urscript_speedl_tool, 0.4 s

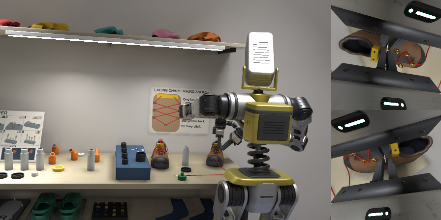R 387 458 1867, -61 75 26, 20 -17 97, 13. L 358 447 1872, 3 98 17, -20 17 -96, 4. Base. Camera 554, 1 13 99, 100 -6 0

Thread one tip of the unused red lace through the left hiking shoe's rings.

speedl(in_tool([0.000, 0.000, 0.001, 0.00, 0.00, 0.00]), a=5) # right
rq_move(255) # right
speedl(in_tool([0.001, -0.002, 0.001, 0.00, 0.00, 0.00]), a=5) # left
rq_move(211) # left
set_base([0.000, 0.000, 0.000])
